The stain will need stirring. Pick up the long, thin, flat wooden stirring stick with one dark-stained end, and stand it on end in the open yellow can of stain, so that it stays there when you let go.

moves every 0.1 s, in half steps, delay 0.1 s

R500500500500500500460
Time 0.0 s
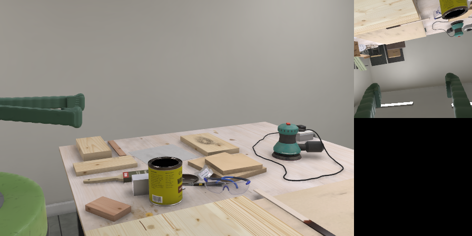C512 R443536440597507521479497598140e370435411

R505502503501500503460
R515506506503502504460
R531510514506504510500
R545516521509506514500
R563520526510510519460
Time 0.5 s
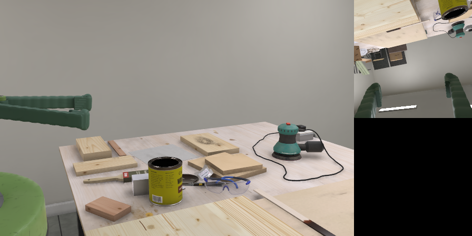C512 R447538442597511519481493598134e374434412

R576526533515510523460
R586530538517510527460
R592530539517512529460
R594530540517512529460
R593530542517510529460
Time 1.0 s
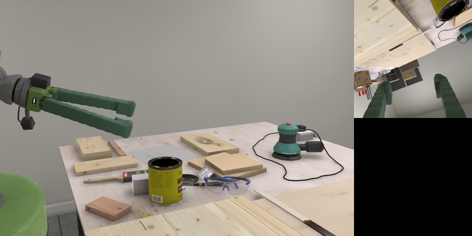C512 R470546452594532510498477597090e396428415

R591530541517510529460
R592532539517510527468
R594532540519510528500
R593532542519510528500
R593532542518512530500
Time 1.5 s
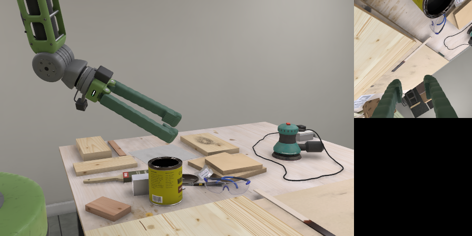C512 R496554463584554506517464592045e419425413

R593536542518512530500
R591536541519510528500
R590538540519510528500
R587540541518512530500
R586540543520512531500
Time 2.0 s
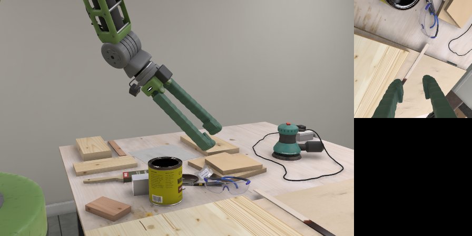C512 R521564474567574506539457581044e439428413

R581538540519512528500
R572536535518512525500
R562536532518510525500
R555534529518510523500
R551532527516510522500
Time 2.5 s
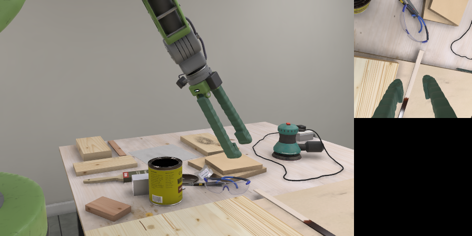C512 R541575483547587511560459569044e458438415

R545534526516508522500
R545538526516510522500
R544540523517512524500
R541546526518512525500
R539550525520512526500
